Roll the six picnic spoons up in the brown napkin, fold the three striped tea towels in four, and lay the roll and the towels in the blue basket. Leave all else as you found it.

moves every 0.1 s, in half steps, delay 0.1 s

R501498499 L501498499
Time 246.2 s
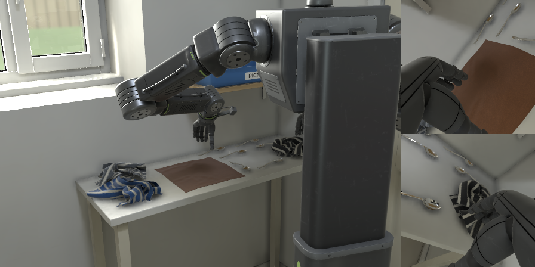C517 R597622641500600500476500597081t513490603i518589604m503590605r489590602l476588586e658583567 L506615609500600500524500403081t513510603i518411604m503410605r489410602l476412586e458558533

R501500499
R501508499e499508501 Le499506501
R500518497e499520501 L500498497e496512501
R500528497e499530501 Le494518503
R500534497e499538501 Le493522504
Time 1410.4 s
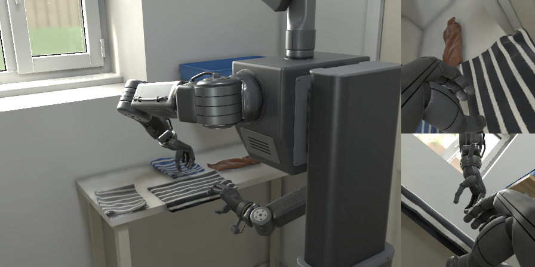C517 R509656577441548566468412535050t513508604i518571605m503570605r489571602l476572592e609621550 L485638608502600501425502434030t512482604i518440605m503439606r490439603l476438592e462559529

L500538517498504504500
L498534510
L498530507
L500528503
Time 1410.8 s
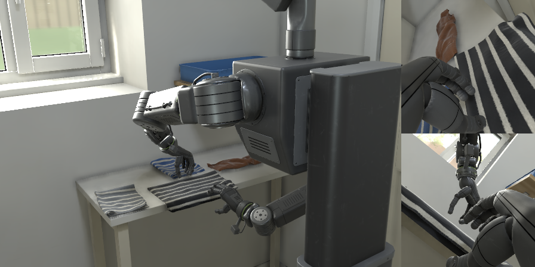C517 R509656577441548566468412535050t513508604i518571605m503570605r489571602l476572592e609621550 L484645612500600500423500436030t512482604i518440605m503439606r490439603l476438592e470567533

L500526500
hold
L500506497
hold
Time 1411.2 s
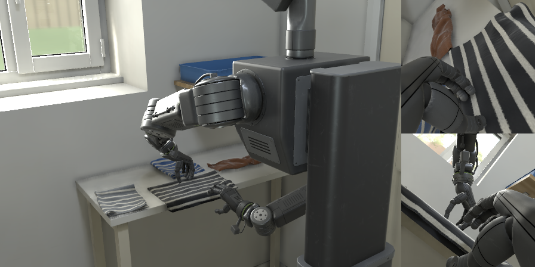C517 R509656577441548566468412535050t513508604i518571605m503570605r489571602l476572592e609621550 L484649612500600500423500436030t512482604i518440605m503439606r490439603l476438592e475572534

hold
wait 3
L500498494
hold
hold
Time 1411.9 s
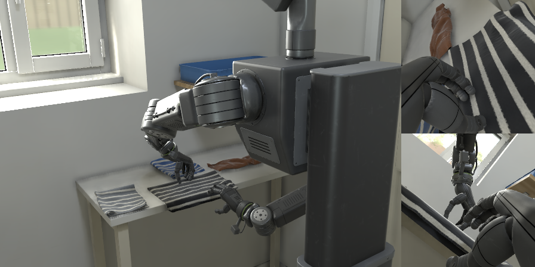C517 R509656577441548566468412535050t513508604i518571605m503570605r489571602l476572592e609621550 L484649612499600500423499436030t512482604i518440605m503439606r490439603l476438592e475573534

L502496496
hold
hold
hold
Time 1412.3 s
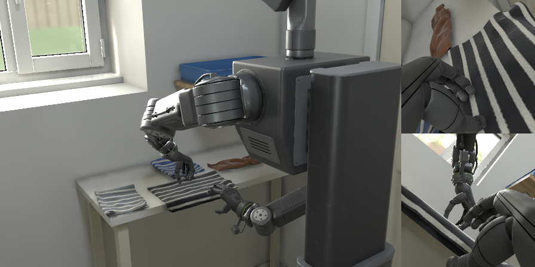C517 R509656577441548566468412535050t513508604i518571605m503570605r489571602l476572592e609621550 L484649612500600500423499436030t512482604i518440605m503439606r490439603l476438592e474572534

L500502497
L500504497
L503506497
L503504497
L503504497
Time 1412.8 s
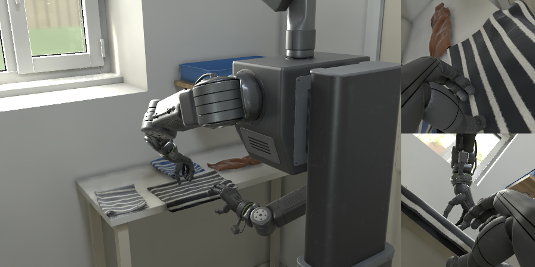C517 R509656577441548566468412535050t513508604i518571605m503570605r489571602l476572592e609621550 L484650612500600500423500436030t512482604i518440605m503439606r490439603l476438592e475573534

L502504496
L502504496
L502506496
Li500499500
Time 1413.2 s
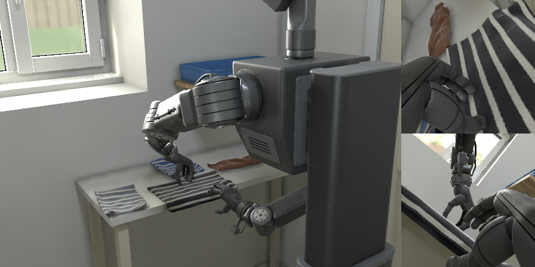C517 R509656577441547566468412535050t513508604i518571605m503570605r489571602l476572592e609621550 L484651612500600500423500436030t512482604i518440605m503440605r490439603l476438592e476574534

Lm500499500
L502504496
hold
L499504499
L496504504t501499500
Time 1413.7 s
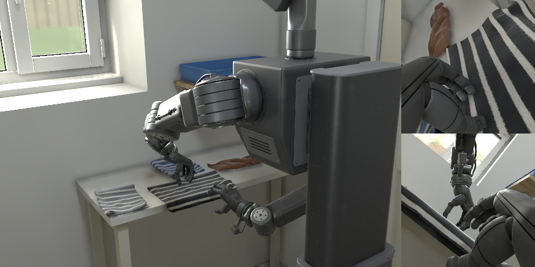C517 R509656577441547566468412535050t513508604i518571605m503570605r489571602l476572592e609621550 L484651612499600500423500436030t512482604i518440605m503440605r490439603l476438592e477574534

L494504505i499498501m500499501
L497502503
Lt499500500m500499501
hold
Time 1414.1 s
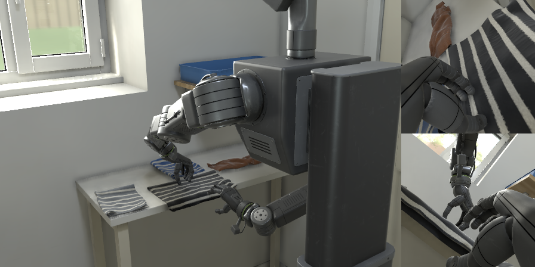C517 R510656577441547566468412535050t513508604i518571605m503570605r489571602l476572592e609621550 L483651613500600500423500436029t514482604i517440605m503440605r490439603l476438592e484577536

Lt499500500
Lt498500500
Lm500498500
Li500498500e516508502
hold
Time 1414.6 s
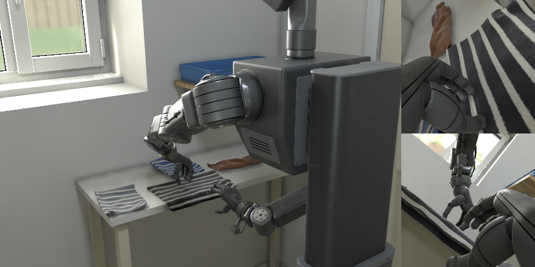C517 R509656577441547566468412535050t513508604i518571605m503570605r489571602l476572592e609621550 L483651613500600500423500436030t512482604i517439606m504439605r490439603l476438592e485578537

hold
hold
L500498497500500500500
Li501499501m499499501
Le507502502
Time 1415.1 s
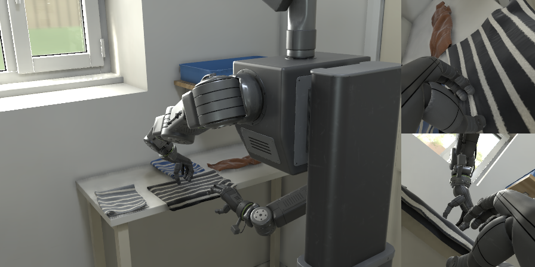C517 R509656577441547566468412535050t513508604i518571605m503570605r489571602l476572592e609621550 L483651614500600500423500436030t512482604i517439605m504439605r490439603l476438592e486578537

Lt500501500
hold
Lt501500500i500500499
Lm500501500
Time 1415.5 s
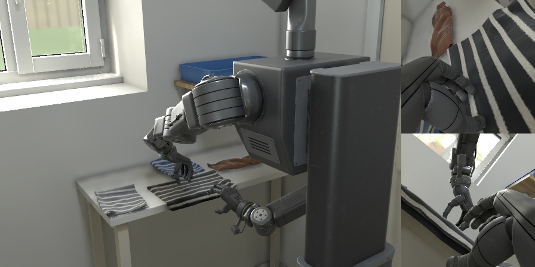C517 R509656577441548566468412535050t513508604i518571605m503570605r489571602l476572592e609621550 L483651614500600500423500436031t512482604i518439606m503438606r490439603l476438592e487579537

hold
Lm501501500
hold
L503500494e489498497
R503500497 Le471490492 B501501500
R506500495 L507500493 B502502500
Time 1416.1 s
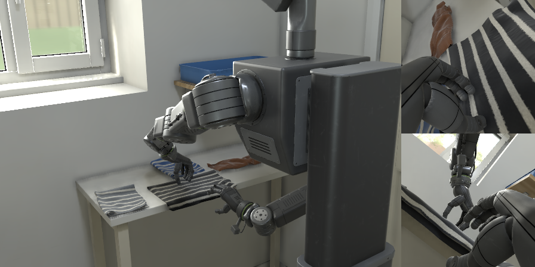C517 R509656577441547566468412535050t513508604i518571605m503570605r489571602l476572592e609621550 L483651614500600500423500436030t512482604i518439605m504440605r490439603l476438592e487578537

R509500495 L507500490 B504503500
R509498495 L510500490 B504503500
R511498495 L513500490 B505503500
R513498493 L516500491 B505504500
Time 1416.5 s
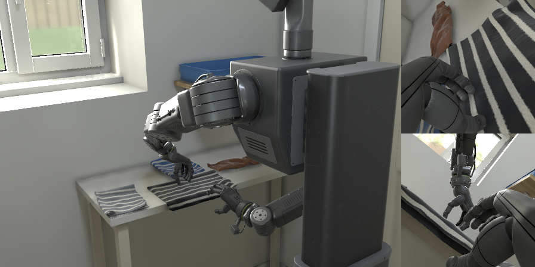C517 R509656577441548566468412535050t513508604i518571605m503570605r489571602l476572592e608621551 L483651614500600500423500436030t513482604i518439605m504440605r490439603l476438592e478575536

R517500492 L517500489 B506504500
R517500492 L517500489i499501501 B506505500
R519500491 L517500489m499499500 B507505500
R519498491 L517500489 B507505500
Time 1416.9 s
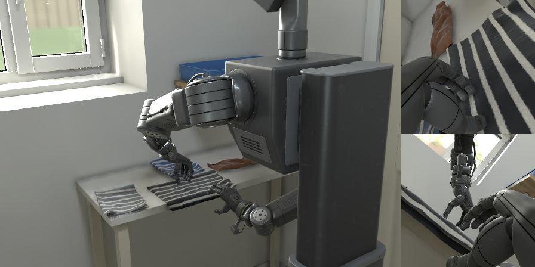C517 R509656577441548566468412535050t513508604i518571605m503570605r489571602l476572592e608621552 L483651614500600500423500436030t513482604i518439606m504439605r490439603l476438592e471573536

R519498491 L517500489 B507505500
R519500493 L519500491i500500499 B506505500
R517500492 L519500491 B506505500
R517500492 L519500491m501500500 B506504500
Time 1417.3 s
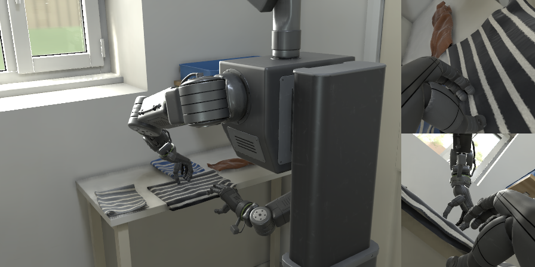C517 R509656577441548566468412535050t513508604i518571605m503570605r489571602l476572592e607620553 L483651614500600500423500436030t513482604i517439605m503439605r490439603l476438592e465571536

R517498492 L516500491 B506504500
R516500493 L514500492i500501500 B505504500
R513498493 L513498493 B504503500
R509498495 L510498493 B504502500
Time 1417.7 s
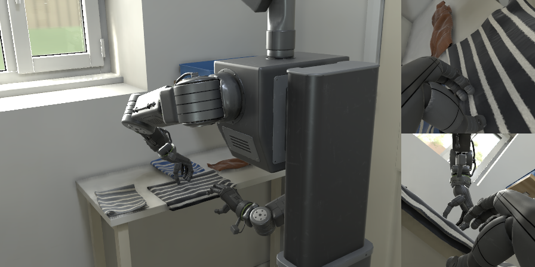C517 R509656577441548566468412535050t513508604i518571605m503570605r489571602l476572592e607620553 L483651614500600500423500436030t513482604i517439605m504439605r490439603l476438592e461569537

R507498496 L509500495 B503502501
R506500497 L507500496m500501500
hold
Li500499500
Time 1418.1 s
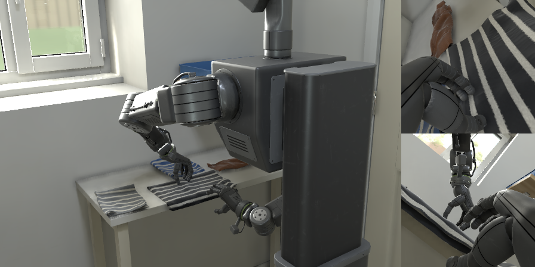C517 R509656577441548566468412535050t513508604i518571605m503570605r489571602l476572592e607619554 L483651614500600500423500436029t513482604i517440605m504439605r490439603l476438592e459569537

hold
Lt500501500m499500500
hold
Lm500499501
R501498499 Li500500501
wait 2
Lm500499500
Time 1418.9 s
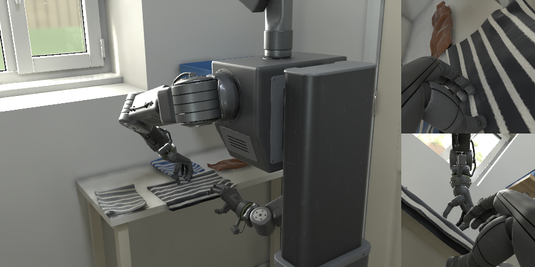C517 R509656577441548566468412535050t513508604i518571605m503570605r489571602l476572592e607619554 L483651613500600500423500436030t513482604i517440606m503440606r490439603l476438592e459569537

Li501499500
hold
Lm500499500
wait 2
L500502497
Li500499499
L501504499
Lt500499500
hold
L499504501t500498500r500503500l500502500
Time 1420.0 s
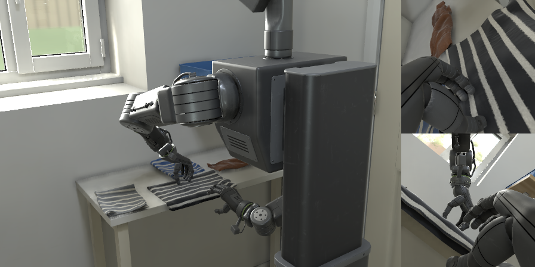C517 R509656577441547566468412535050t513508604i518571605m503570605r489571602l476572592e607619554 L483651614500600500423500436030t513483604i518439605m503440605r490439603l476438592e459569537

L496504504t501492499i499502500m500501500r500505500l500504500
L493504507t501486497i499505499m500503499
L494504508t501487497i500506499l501503500
L493502510t500493499i500504500m500503500r500502500l501503500
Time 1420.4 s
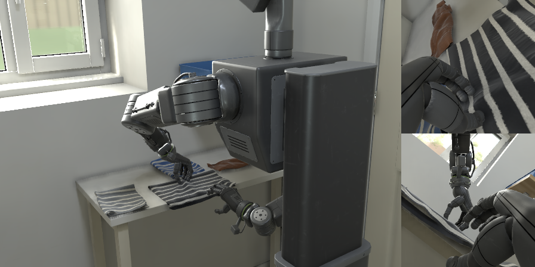C517 R509656577441547566468412535050t513508604i518571605m503570605r489571602l476572592e607619554 L482651614500600500423500436019t514474603i517442604m504442604r490443603l476441592e461570538

L496502507t499501501i500501501r500503500
L496502504t499504501i500499501l500503500
L497504500t499503501i500499501
Lt499504501i500498501m500499501r500499500l500499500
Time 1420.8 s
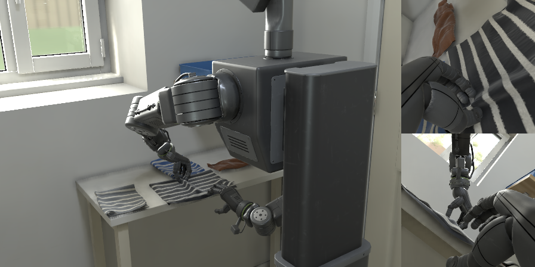C517 R509656577441547566468412535050t513508604i518571605m503570605r489571602l476572592e607619554 L482651616500600500423500436015t513472603i518445604m504444604r490446603l477445592e463571539

Lt499505501r500497500l500497500
Lt499506501i500497501m500498501r500496500l500495500
L499504499t500504501i500499501m500499501r500498500l500498500
Lt500503501m500500501
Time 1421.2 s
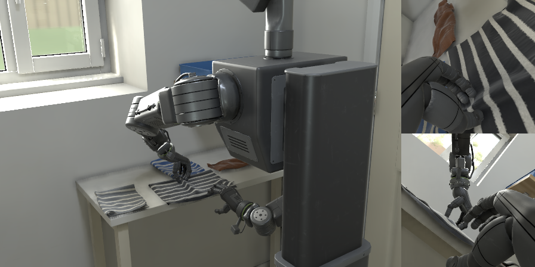C517 R509656577441547566468412535050t513508604i518571605m503570605r489571602l476572592e607619554 L482651616500600500423500436019t513476604i518445605m504444605r490443603l477441592e463572539

Lm500499501r500503500l500503500
L499504499t500493499i500503500m500501500r500506500l500506500
Lt501485496i499507498m500503499
Lt502481493i499509497m500505498r500504500
Lt502484494i499509497m500505498r500503500l500503500
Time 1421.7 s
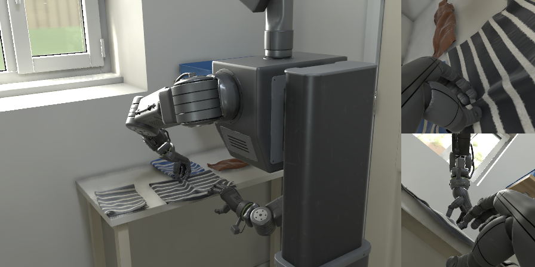C517 R509656577441547566468412535050t513508604i518571605m503570605r489571602l476572592e607619554 L482651616500600500423500436008t513468602i517448604m504446604r490448603l477447592e463572539

Lt501489496i500507498m500504499
hold
Li500507498m500503500r500502499l500501500
Lt501490496i500508497m500504499l500502500
Li500508498r500503499
L500504497r500502500
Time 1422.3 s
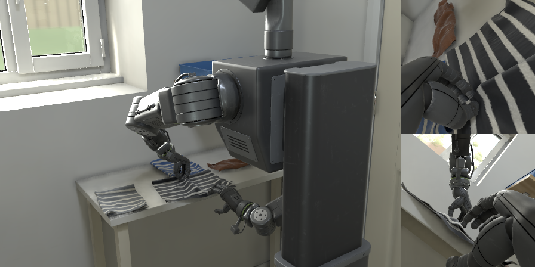C517 R509656577441547566468412535050t513508604i518571605m503570605r489571602l476572592e607619554 L481651616500600500423500436002t514464601i517450604m504449604r489451602l477450592e463572539

Lm500504499r500502500
Lt500489496i500509497r500502500l500501500
Lm500504499
hold
Lt500488495m500505499r500502499l500501500
L500504497i500510497r500503499
hold
Ll500501500
Lt500487494m500505498
Li499510496
hold
L500502497
hold
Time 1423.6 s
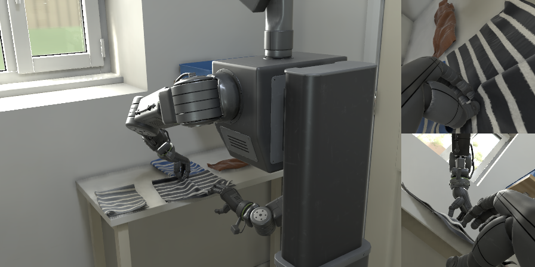C517 R509656577441547566468412535050t513508604i518571605m503570605r489571602l476572592e607619554 L481651616500600500423500436001t514464602i517451605m504451605r489454602l477453592e463572539

hold
R496496507t500501500i500499500r500497500l501497500
R491494514t500506500i500497500m500498500r500493500l501494500
R488494519t500503500r500498500l500499500
R487494521t500505500i500495500m500495500r500495500l500496500
R487494521t500504500i500495500m500495500r500495500l500496500
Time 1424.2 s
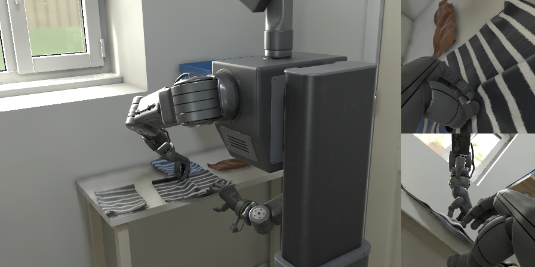C517 R508655579441547566468412535045t513512605i518568605m503569605r489567602l477568592e606619555 L481651616500600500423500436001t514464602i517451605m504451605r489454602l477453592e463571539

R487492521501500501500t500504500i500495500m500495500l500496500
R487492521t500504500i500495500m500495500r500497500l500497500
R488494522i500499500m500499500
R487496524t500510498i499496499m500497499
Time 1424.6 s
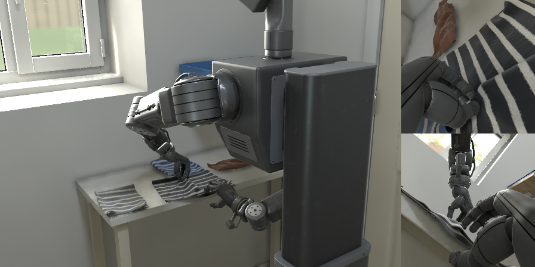C517 R506654583441547566469412535035t513516605i518563605m503563605r489562602l477564592e605619556 L481651616500600500423500436001t514464602i517451605m504451605r489454602l477453592e463571539

R487496524t500501500i499500500m500499500
R487496521t500507499i500496500m500497500
R487496518t500497501i500500501m500500501
R490490515
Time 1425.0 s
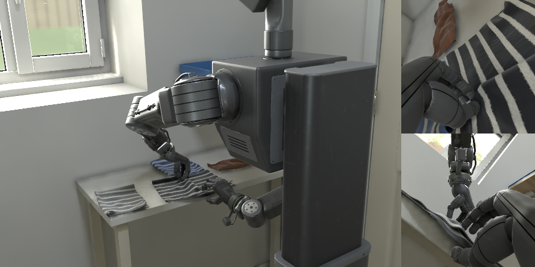C517 R503654587441547566469412535027t513521604i517560605m503561605r489562602l477563592e603619558 L481651616500600500423500436001t514464602i517451605m504451605r489454602l477453592e463571539

R493484510
R497478506
R499476501t500499500
R500476500
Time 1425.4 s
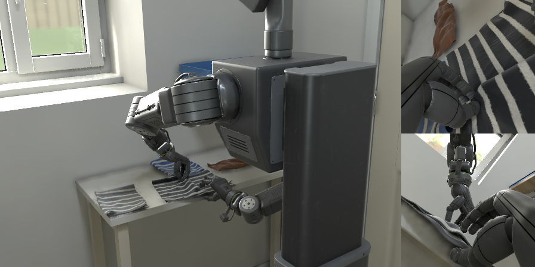C517 R502651589441547566469412535029t513519605i517560606m503561606r489562602l477563592e603619559 L481651616500600500423500436001t514464602i517451605m504451605r489454602l477453592e463571539

R500476500t500501500i500499500m500498500r500498500l500498500e507494510
R497480503
R496486507t500503500i500496500m500496500r500497500
R491494511t500504499i500497499m500498499r500493500l500494500
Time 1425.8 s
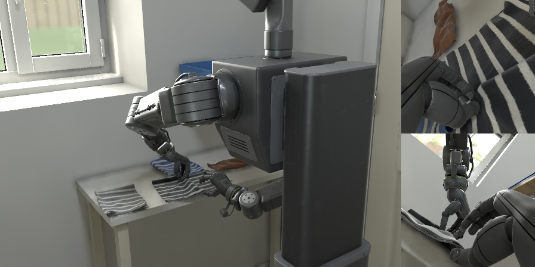C517 R502647590441547566469412535028t513519605i517560606m503560606r489560602l477562592e604618560 L481651616500600500423500436001t514464602i517451605m504451605r489454602l477453592e463571539

R491498514t500511498i500494499m500496499r500493500l500492500
Rt500501500i500499500m500499500r500499500l500498500
hold
hold
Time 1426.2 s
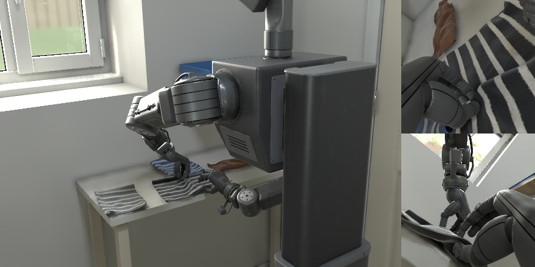C517 R500647592441547566469412535017t513526604i517555605m503556605r489554603l477556592e603618561 L481651616500600500423500436001t514464602i517451605m504451605r489454602l477453592e463571539

R500498500
Rl500501500
hold
hold
R499500499
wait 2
R499500499
hold
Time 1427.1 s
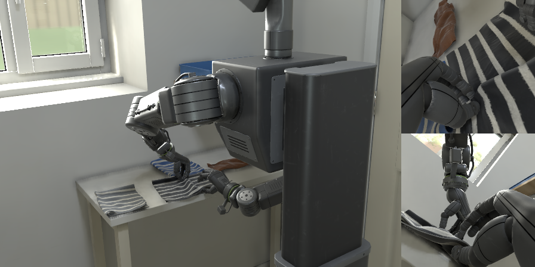C517 R500647592441547566469412535022t513522604i517556605m503556606r489557603l477559592e603618561 L481651616500600500423500436001t514464602i517451605m504451605r489454602l477453592e463571539

hold
R500502500t500501500i500499500m500499500r500496500l500495500
R500504500t500506499i500497499m500498499r500494500l500493500
R500508500t500502500i500498500m500497500r500497500l500498500
R500508497t500504500i500496500m500495500r500495499l500496500
R500508497t500503500m500495500l500496500
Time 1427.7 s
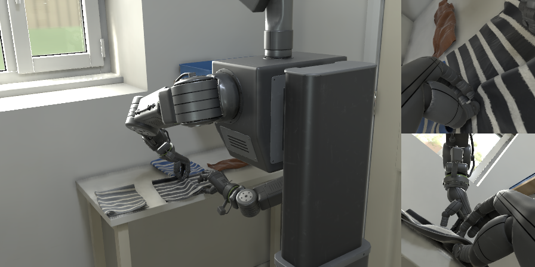C517 R500648592441547566469412535016t513525604i517554605m503555605r489552603l477553592e602618561 L481651616500600500423500436001t514464602i517451605m504451605r489454602l477453592e463571539

R501506499t500504500i500495500m500494500
R501504499t500504500i500496500
Rt500501500i500499500m500499500r500497500l500497500
Rt500508498i500496499m500498499r500495500l500495500
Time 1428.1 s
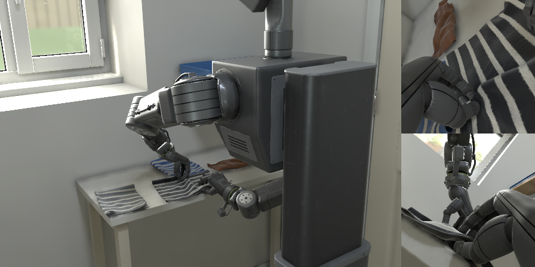C517 R500649592441547566469412535008t513529604i517549605m503548606r489549602l477550592e602618561 L481651616500600500423500436001t514464602i517451605m504451605r489454602l477453592e463571539

Rt500503500i500496500m500497500r500497500l500498500
Rt500503500m500495500r500495500l500494500
R500500497t500502501i500496500m500495500r500495500l500494500
Rt500504501i500494500m500494500
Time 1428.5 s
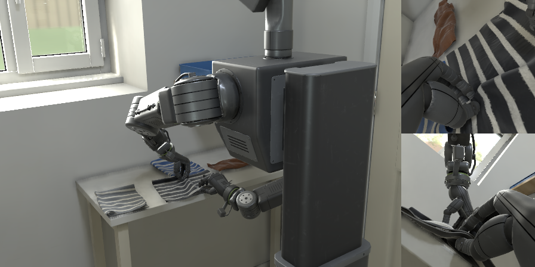C517 R500649592441547566469412535001t513532604i517546606m503546606r489544602l477546592e602618560 L481651616500600500423500436001t514464602i517451605m504451605r489454602l477453592e463571539

Rt500505500m500494500r501496500
R500500500t500508499i500494498m501494499
Rt500507498i500496499m501496498r500498500
Rt501516495i499493498m501494497
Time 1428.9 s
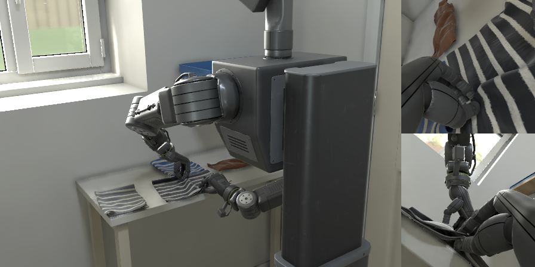C517 R500649592441547566469412535000t513531606i518544606m503542607r490539602l477540592e602618560 L481651616500600500423500436001t514464602i517451605m504451605r489454602l477453592e463571539

Rt502523491i499489496m501492496
Rt502528488i499486494m501491495
hold
Rt501528489m501491495
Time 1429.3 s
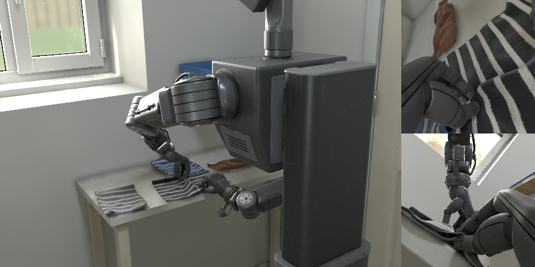C517 R500649592441547566469412535000t514533606i520543606m503541607r489538602l477540592e602618560 L481651616500600500423500436001t514464602i517451605m504451605r489454602l477453592e463571539

Rt501526489
hold
hold
hold
R501486499 L500490497
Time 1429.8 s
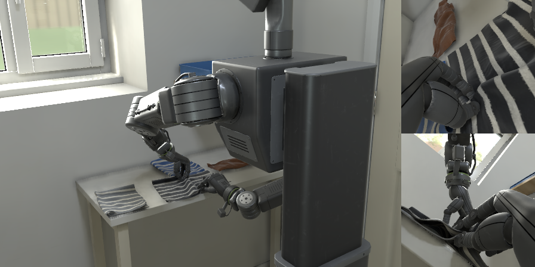C517 R500649592441547566469412535000t515535606i524543606m504541607r489538602l477540592e602618560 L481651616500600500423500436001t514464602i517451605m504451605r489454602l477453592e463571539

R501474499 L500476497
R500464500 L499464499
R499462499 L500460497
R499460499 L500458497
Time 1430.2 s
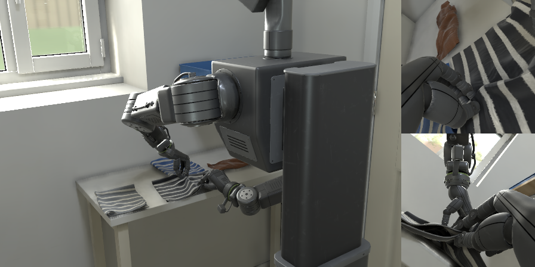C517 R500645592441547566469412535000t515535606i524543606m504541607r489538602l477540592e603618561 L481647616500600500423500436001t514464602i517450605m504452604r489454602l477453592e461569539

R501462499 L501458499500498500500r500501500
R501462499e510492513 L500458500
R503462500 L501458501
R501462501 L503460500
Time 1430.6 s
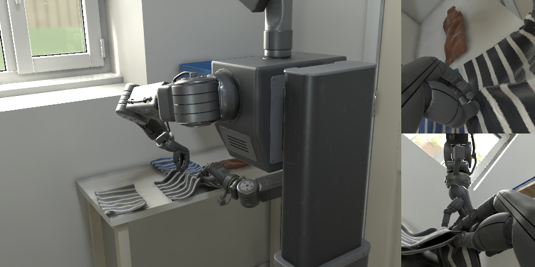C517 R500639592441547566469412535000t515535606i524543606m504541607r489538602l477540592e605617562 L481641616500600500424500435001t514464602i517450605m504452604r489455602l477453592e458562538

R503462503 L504460502
R503462503 L504460502
R506462503 L504460502
R506462503 L504460504
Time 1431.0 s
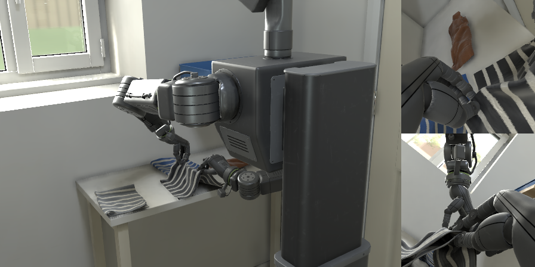C517 R500632593441547566469412535000t515535606i524543606m504541607r489538602l477540592e607616563 L482634617500600500424500436001t514464602i517450605m504452604r489455602l477453592e456557538

R506462503 L504460504
R506462503 L507460504
R507462504 L508460503
R510464505 L510462505
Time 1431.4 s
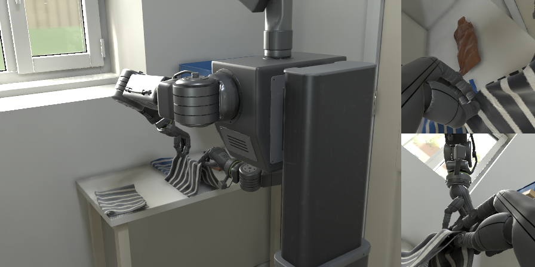C517 R501626594441547566469412535000t515535606i524543606m504541607r489538602l477540592e609614565 L483627618500600500424500435001t514464602i517450605m504452604r489455602l477453592e456553538

R513466507 L513464507
R517468509 L517466509
R519468512 L519468512
R521470513 L521468513
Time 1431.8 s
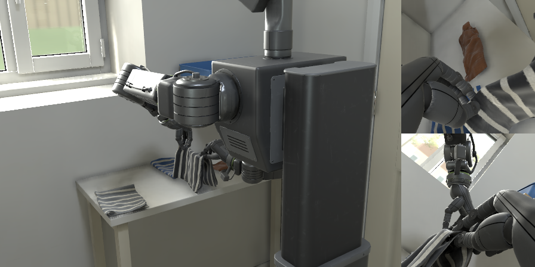C517 R504620596441547566469412535000t515535606i524543606m504541607r489538602l477540592e612613566 L485621620500600500424500435001t514464602i517450605m504452604r489455602l477453592e457549539

R519472512 L519470512
R514478506 L513478507
R507488502
L503496497
